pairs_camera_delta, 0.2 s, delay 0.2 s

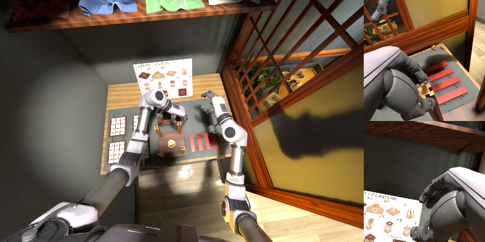R 112 -99 651, -50 -26 83, 7 -96 -26, 42, tips 15 18 124, 23 75 126, 5 75 126, -11 40 66, -27 38 59. L -12 14 736, 4 66 75, -99 12 -5, 15, tips 15 -30 124, 22 -61 125, 5 -60 125, -12 -43 55, -28 -40 51. Base. Camera 949, 0 -36 -93

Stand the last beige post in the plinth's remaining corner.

R: position x=+0 y=+0 z=+0 rotation rx=+0.0 ry=+0.0 rz=+0.0 grip=+1 thumb thumb_x=+0 thumb_y=-1 thumb_z=+0 index index_x=+0 index_y=+0 index_z=+0 middle middle_x=+0 middle_y=+0 middle_z=+0 ring ring_x=+0 ring_y=+0 ring_z=-1 little little_x=+0 little_y=+1 little_z=+0 | L: position x=+0 y=+0 z=+2 rotation rx=+0.0 ry=-0.1 rz=+0.1 grip=-15 thumb thumb_x=+1 thumb_y=-21 thumb_z=-7 index index_x=-1 index_y=+12 index_z=-4 middle middle_x=+0 middle_y=+10 middle_z=-4 ring ring_x=+0 ring_y=+0 ring_z=+0 little little_x=+0 little_y=+0 little_z=+0 | base forward=+0 left=+0 turn_left=+0.0
